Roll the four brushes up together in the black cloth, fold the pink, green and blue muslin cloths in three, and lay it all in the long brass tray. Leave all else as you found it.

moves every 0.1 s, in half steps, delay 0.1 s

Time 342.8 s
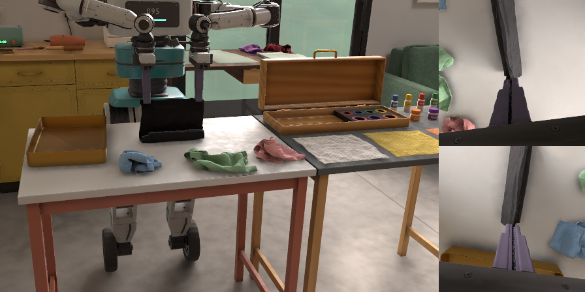C520 R439614676500600500526500403002e366529677 L483614688500600500473500596002e544542732

R505502480 L507502480
R507506480 L508506477
R506508478 L508506477
R504508482 L506506484
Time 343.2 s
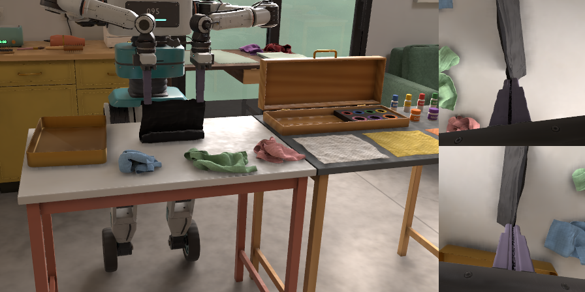C520 R440614672500600500526500403002e367530677 L485614684500600500473500596002e543543731

R503506489 L503506489
R502502493
hold
hold
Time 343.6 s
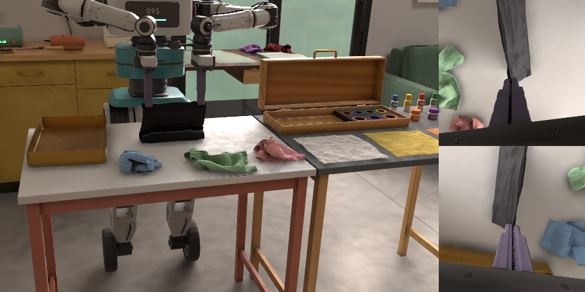C520 R441615669500600500526500403002e368531677 L485615682500600500473500596002e542543730

hold
R504510482502500501500 L506510482502500501500
R509520464505500503500 L511518464507500502500
R512524460507500502500 L514524459507500502500e478506479
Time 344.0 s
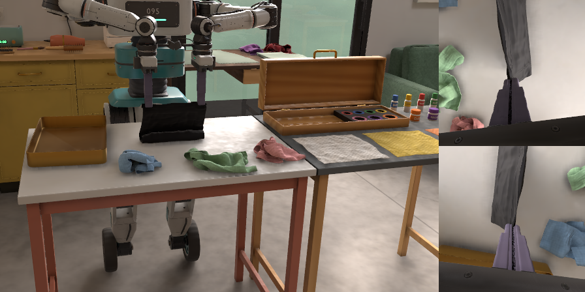C520 R441617667500600502526502404002e370533676 L486617679499600502474498596002e540545729

R511524464506500500500e526516497 L511524464504500501500
R509524471504500501500e526516497 L509524471504500501500
R507528473505500503500 L508528475506500500500
R506530476507500502500 L508532477507500502500
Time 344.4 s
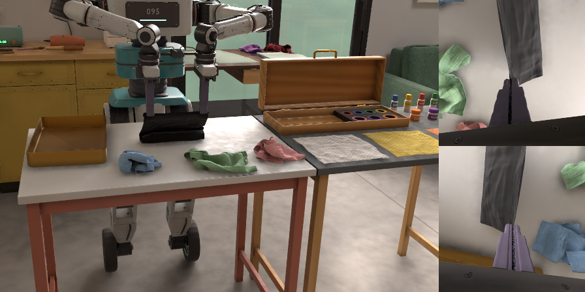C520 R444622660498600507526507404002e376538676 L488622672498600507474493596002e536547725

R505530480507500502500 L507530480507500502500
R506528484507500502500 L506528484507500502500
R504530484505500503500 L507528486506500500500
R503532487505500503500 L503532489506500500500
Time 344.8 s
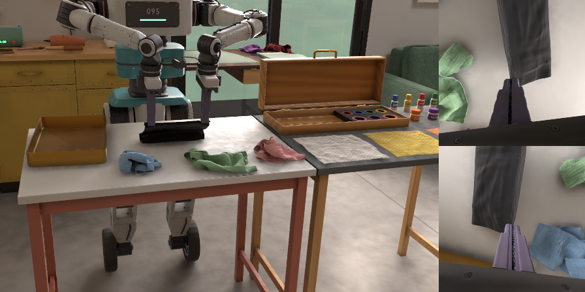C520 R445629655496599513526513404002e381544676 L490629667496599513474487596002e531551721

R502532491507500502500 L504532491506500500500
R502530493507500502500 L504532493507500502500
R502530493507500502500 L502530493507500502500
R500530494507500502500 L501528496507500502500
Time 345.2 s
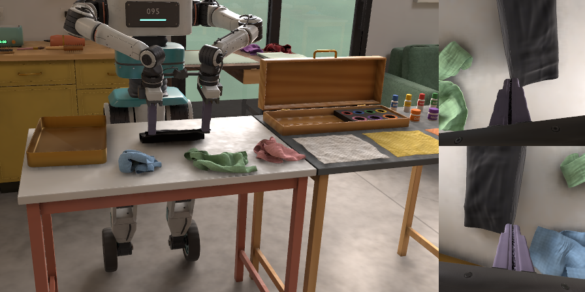C520 R446636653495598518526519405002e387550676 L490636665494598518474481595002e526556719

R499528496507500502500 L501526498506500500500
R500526500 L502526499504500501500
R501524502502500501500 L501526502
R499522502502500501500 L501522502502500501500
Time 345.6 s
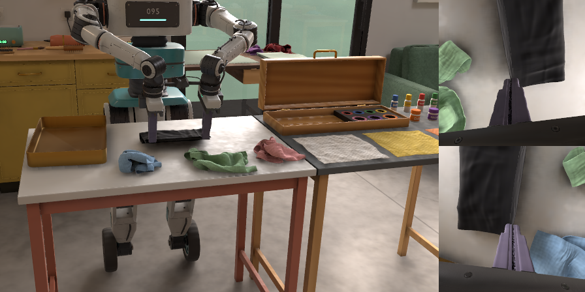C520 R446642653494597522525523406002e391555678 L490642665493597522474477594002e523560718

R499520502502500501500 L499520502
R498516501502500501500 L499516502504500499500
R499510502 L501510502504500499500
R500504500 L501504502
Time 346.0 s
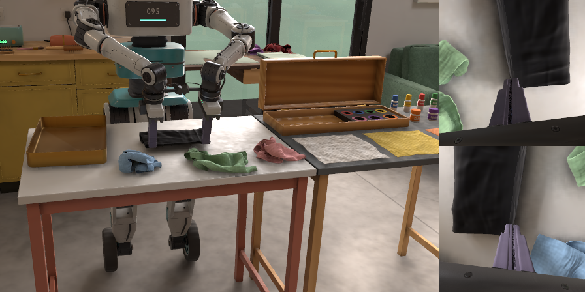C520 R446646653493597524525525407002e392557678 L490646665493597525474474593002e521562717

R500502500
hold
hold
L500500500
R498500501502500499500
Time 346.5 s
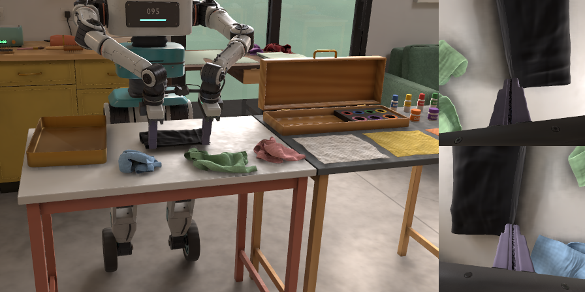C520 R446646653493597524525525407002e392558678 L490646666493597525474474593002e521562717

hold
hold
R500500500500500500510 L500500500500500500510
R500500500500500500508 L500500500500500500508
hold
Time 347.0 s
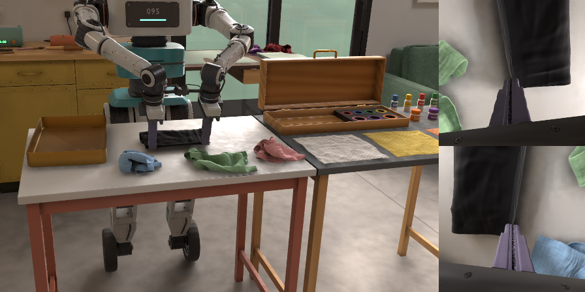C520 R446646653493597525525526407002e392558678 L490646665493597525474474593002e521562717

hold
R500500500501500502506 L500500500500500500508
hold
hold
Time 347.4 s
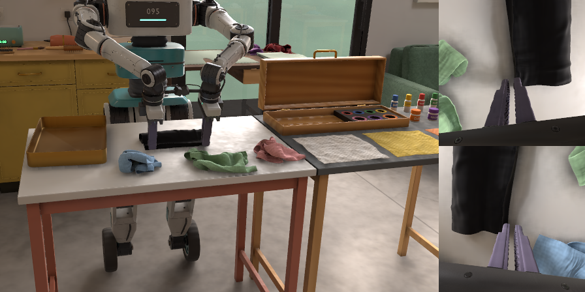C520 R445646653492596525525526407010e393558679 L490646665493597525474474593010e521562717

hold
R500500500499500498508 L500500500500500500509
hold
hold
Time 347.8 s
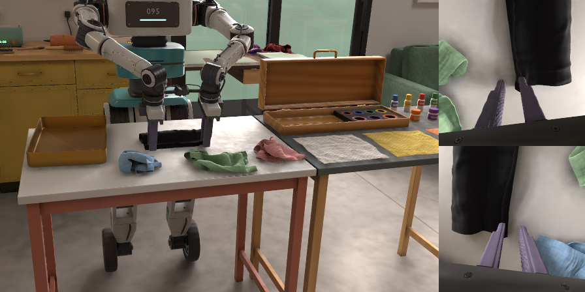C520 R445646653493597525525526407026e392558678 L490646665493597525474474593026e521562717

hold
R502498499
R501494498498500501500 L499496498498500501500
R502490493496500499500 L501492496496500499500
R503484489496500499500 L504484493
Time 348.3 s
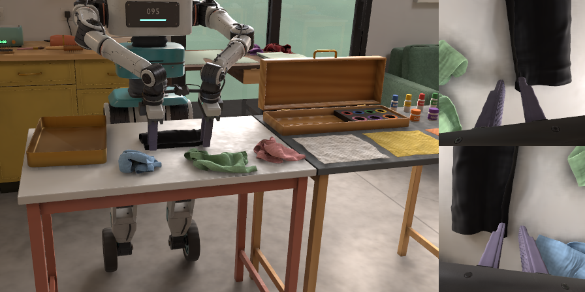C520 R446645653493597524525525407026e392557678 L490646665493597524475475593026e522562717

R503480487496500499500 L504480491496500499500
R503478489496500499500 L503476487496500499500
R502474493496500499508 L505472488495500497500
R502470501 L510468491493496496500e519474507
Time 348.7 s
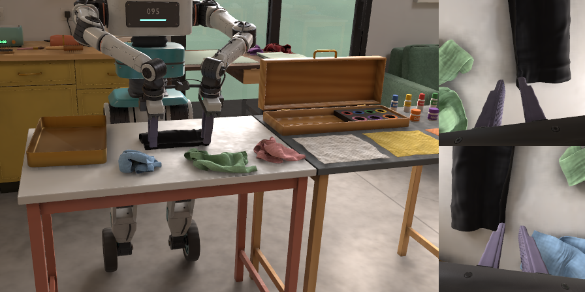C520 R446641650494598521525521406026e391553677 L491641663494598521474478594026e523559717

R503470510500500500515 L519464493488490495500e533468514
R505468519 L532456496488486495500e541468520
R507464527500500500522 L541452499488486495503e547468529
R509464533 L547450504488488495500
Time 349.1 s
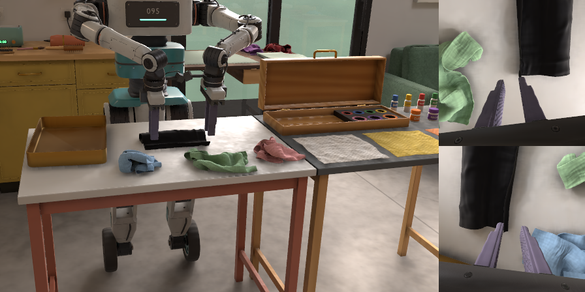C520 R448633654494598520526521406048e388548677 L498631662497599511465489593026e531552722

R512466536500500500507 L551450505488488495500
R514474536 L551454505488486495500
R516480535502500499507 L549462504489486497500
R517488535 L547470504492484500500
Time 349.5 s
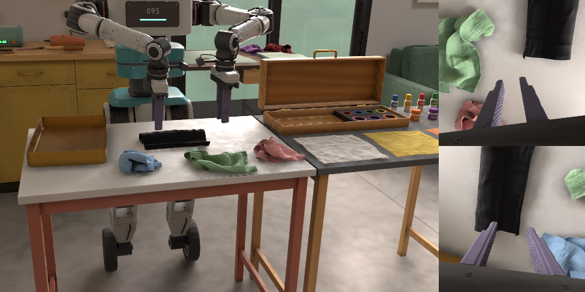C520 R450627661494598519526520405062e386544676 L507622663500600502457498590029e541546729

R517494533502500501506 L544474503493480504500
R519496534 L542478503494478508500
R522496536502500501506 L543480505496478507500
R526498536 L541482506496478507500e525492533
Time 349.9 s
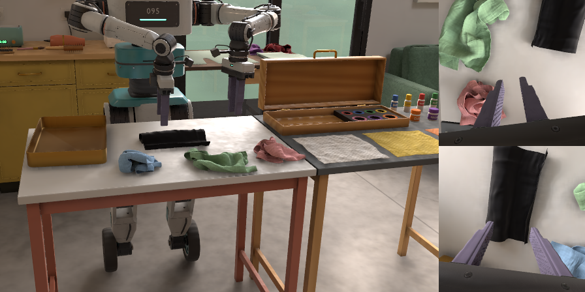C520 R454626668494598521525522406074e389543677 L517616663496600496443501582029e548545737

R526498536504500499506 L541484506496478507500e523490533
R528500536 L543490507496476507500
R528500534502500501500 L541492506495478505500
R518496520 L524494504497488503500
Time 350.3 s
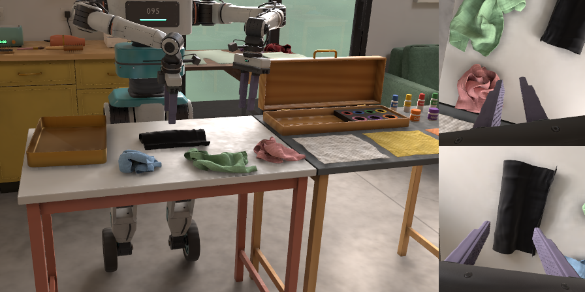C520 R461625677493597523525524406080e394544678 L528613665491599491428500570029e553544744

R506500509 L507500502499496502500
hold
hold
R478488487500500500497e482488494 L498500501501508498506
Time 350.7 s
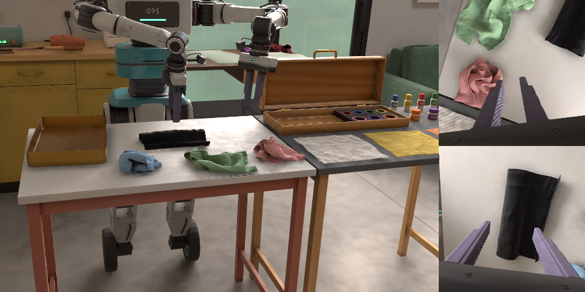C520 R462625678493597523525524406080e395544678 L528613665490599490427500568029e554544745

R458476474500500500495e458478490 L493500504503514497511
R450470468e452478490 L485498504503516495500
R453472471e457482493 L481500505503514495516
R455472473e464482495 L479500508503514497500
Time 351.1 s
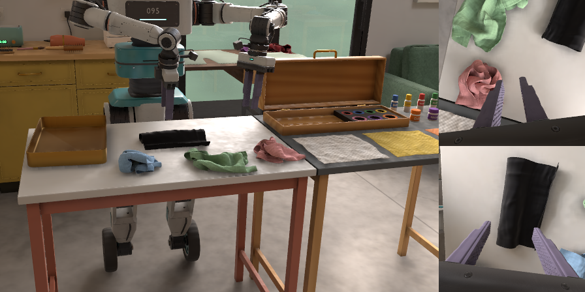C520 R452620672494597523525524406075e385539676 L526613666493599493435500576046e552544743

R457470470501500502495 L476500511503516497505
R459472470 L468502511503518497500
R461472469 L460504513503518497506
R463472469 L450508515501518496500
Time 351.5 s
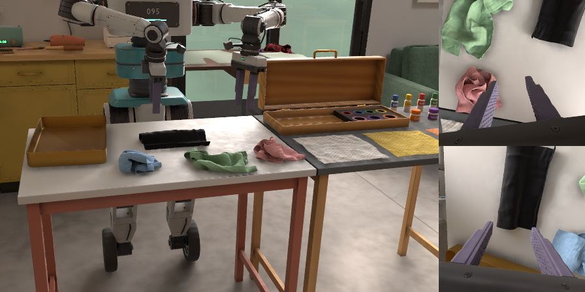C520 R444614667493597523525524406070e378536676 L520613668494600496444500583057e551544741

R463472470 L443510517501518496506
R465472470502502499500 L435512519503518497500e484494479
R467472468502502499497 L429514521503518497506
R468472467 L427516521503516495500
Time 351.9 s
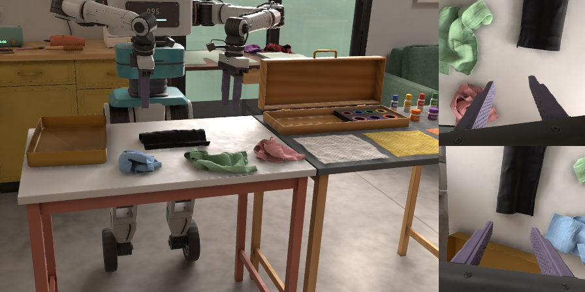C520 R436608660494597524524525406070e372534676 L507615672497600498456500590069e548543737

R468470467501498502495 L427518521503518495506
R470470466 L431520520501518498500
R472472466 L435522519501516498500
R475472467 L437522519502512499500
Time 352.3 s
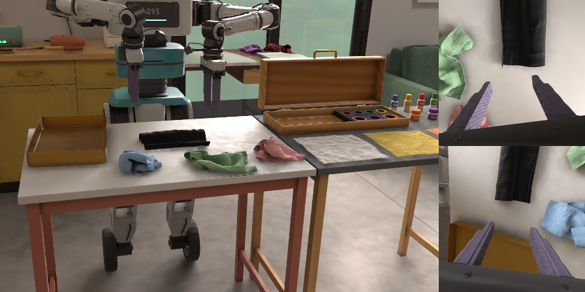C520 R429601653493597524525525407065e370532677 L491619677500600499468500595075e542545730

R477472469 L439524518
R487482481 L439530518500502500500
R497494495501500502500 L437534519500502500503e468510471
L441536518
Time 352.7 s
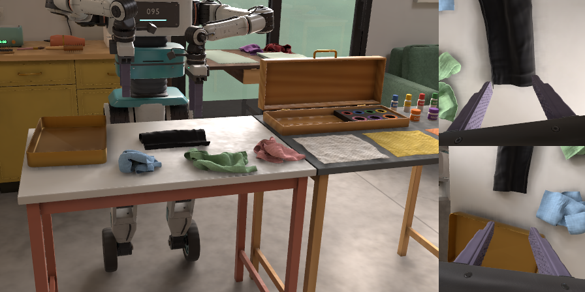C520 R425596647493597524525525406065e371531677 L477625681501600500473500596075e536548724

R500502500 L448538516500502500500
L459538511
L472536505501502502500
L486536504501502502500
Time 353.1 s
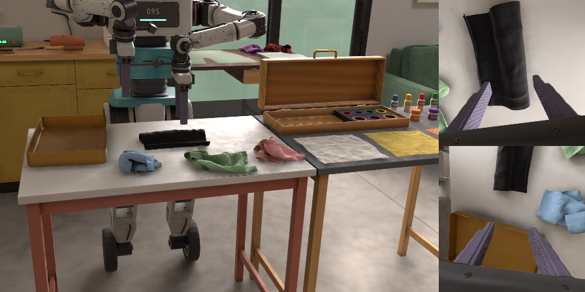C520 R425597647492597525525526407065e371531677 L467634684501600500474500597078e530552720

L494538502
L496538501
L498538499
L498538499
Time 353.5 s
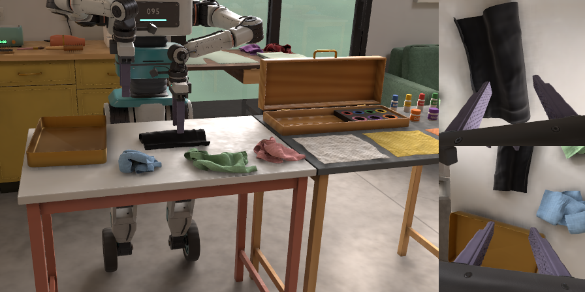C520 R425597647492597525525526407065e371531677 L465642684500600501475499597078e528557720

L498534501
L498524501
L499514498
L500508500
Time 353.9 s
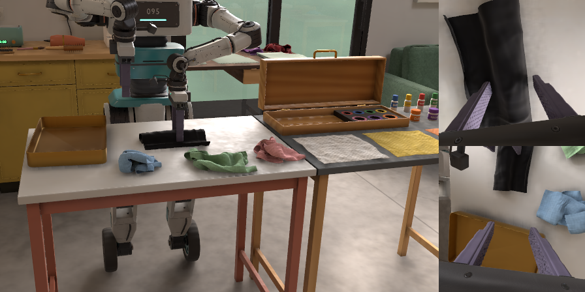C520 R425597647492597525525526407065e371531677 L465648684500600500475500597078e527560720

hold
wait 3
L500500500500500500497
hold
hold
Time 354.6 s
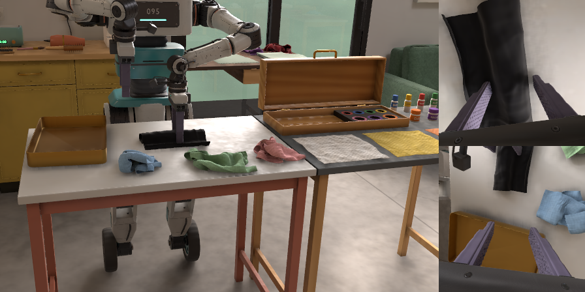C520 R425597647492597525525526407065e371531677 L465649684500600500475500597078e527560720

hold
L500500500500500500497
hold
L500500500500500500497
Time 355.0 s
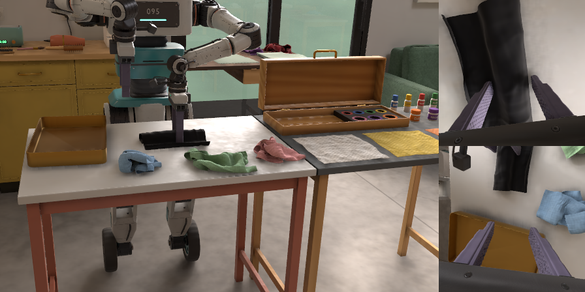C520 R425597647492597525525526407065e371531677 L465649684500600500475500597072e527560720

hold
L500500500500500500497
hold
L500500500500500500497
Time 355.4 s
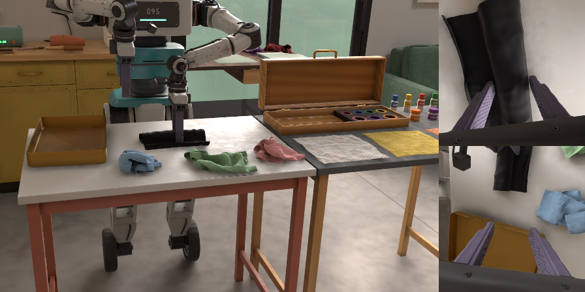C520 R425597647492597525525526407065e371531677 L465649684500600500475500597066e527560720

hold
L500500500500500500497
hold
L500500500500500500497
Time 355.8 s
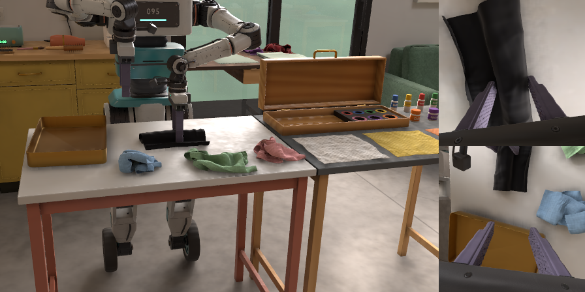C520 R425597647492597525525526407065e371531677 L465649684500600500475500597060e527560720

hold
L500500500500500500497
hold
L500500500500500500497
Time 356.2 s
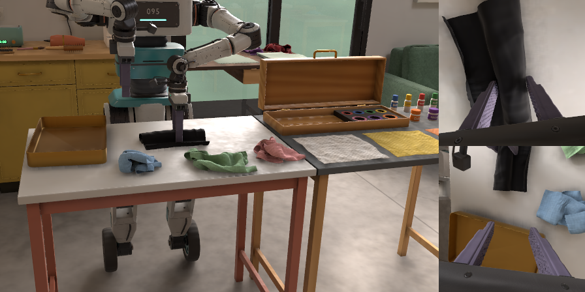C520 R425597647492597525525526407065e371531677 L465649684500600500475500597054e527560720

hold
L500500500500500500497
hold
L500500500500500500497
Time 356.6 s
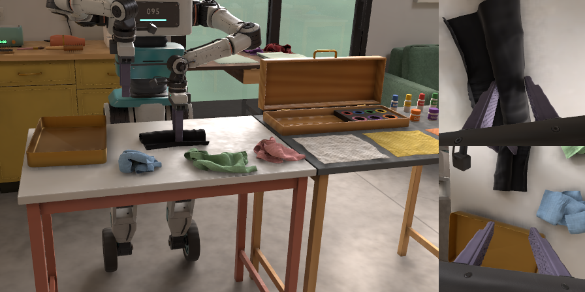C520 R425597647492597525525526407065e371531677 L465649684500600500475500597048e527560720

hold
L500500500500500500497
hold
L500500500500500500497
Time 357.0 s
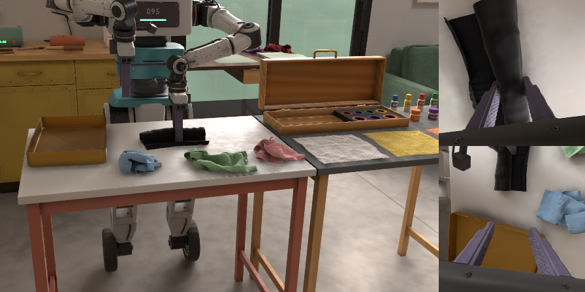C520 R425597647492597525525526407065e371531677 L465649684500600500475500597042e527560720

hold
L500500500500500500497
hold
L500500500500500500497
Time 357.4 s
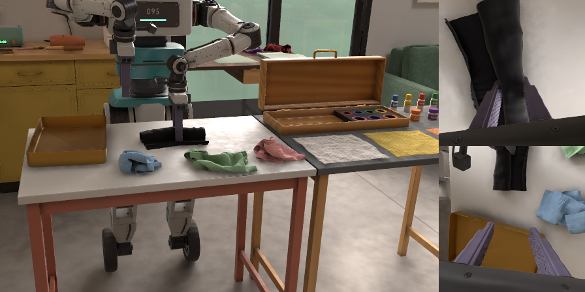C520 R425597647492597525525526407065e371531677 L465649684500600500475500597036e527560720

hold
L500500500500500500497
hold
L500500500500500500497
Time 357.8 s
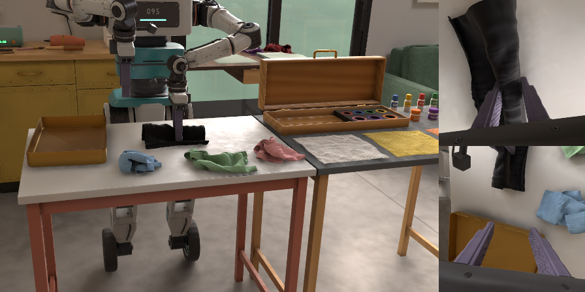C520 R425597647492597525525526407065e371531677 L465649684500600500475500597031e527560720

hold
L500500500500500500497
hold
hold
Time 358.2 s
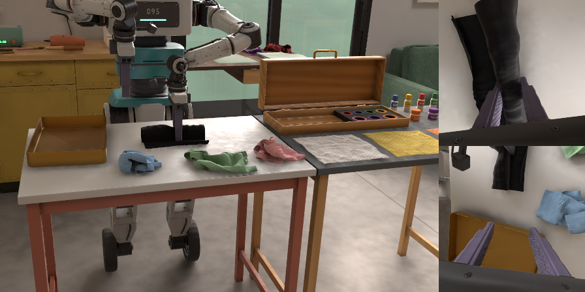C520 R425597647492597525525526407065e371531677 L465649684500600500475500597031e527560720

hold
hold
hold
hold
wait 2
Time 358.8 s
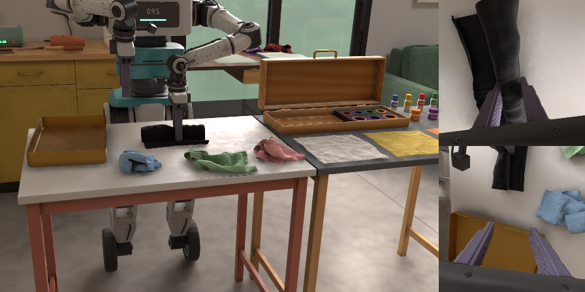C520 R425597647492597525525526407065e371531677 L465649684500600500475500597030e527560720

hold
hold
hold
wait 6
L500502500
